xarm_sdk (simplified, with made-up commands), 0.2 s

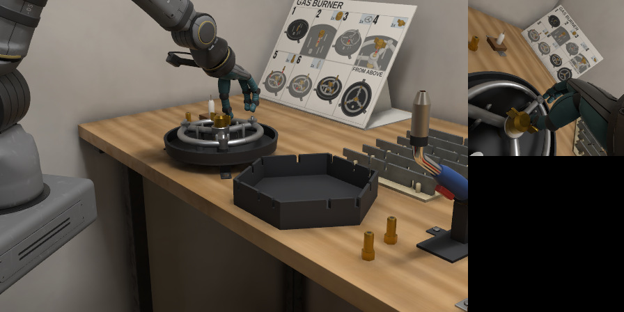R 462 -262 940, 10 -5 -99, 92 -39 11, 41, tips 16 17 104, 17 71 106, 3 70 105. Base. Camera -659 -649 1255, 89 32 -33, 33 -94 -2
arm.set_servo_cartesian([462.4, -262.1, 940.1, 173.5, 0.1, 67.1])
arm.set_gripper_position(433)
arm.move_thumb(15.6, 17.0, 104.0)
arm.move_index(17.4, 70.7, 105.7)
arm.move_middle(3.1, 70.5, 105.4)
base.move(0.0, 0.0, 0.0)

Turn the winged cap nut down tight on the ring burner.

arm.set_servo_cartesian([446.5, -248.9, 937.0, 177.1, 0.1, 68.1])
arm.set_gripper_position(512)
arm.move_thumb(8.6, 8.9, 104.0)
arm.move_index(17.3, 70.7, 105.7)
arm.move_middle(3.2, 70.4, 105.4)
base.move(-0.2, 0.0, 0.0)
